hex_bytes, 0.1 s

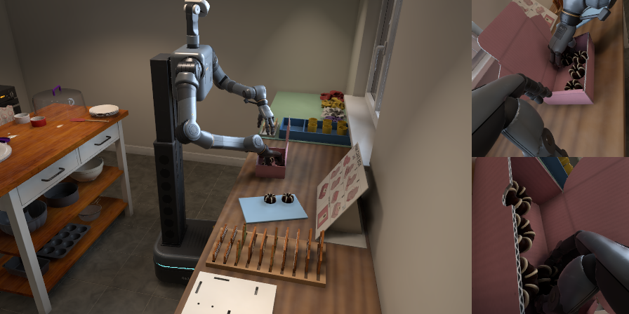R 228 868 1640, 31 93 -20, 75 -11 65, 44, tips 16 14 123, 26 75 124, 6 74 125, -13 41 59. L 180 748 1920, -1 100 0, -49 0 87, 96, tips 16 13 122, 29 -105 124, 6 -107 125, -13 -40 67. Base. Camera 891, 1 44 90, 100 -2 0

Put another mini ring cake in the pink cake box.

800800800800800800B2B7F87E18037FF811805800816809800800800800800800800800800012800800800800800800800800800800800800800800800
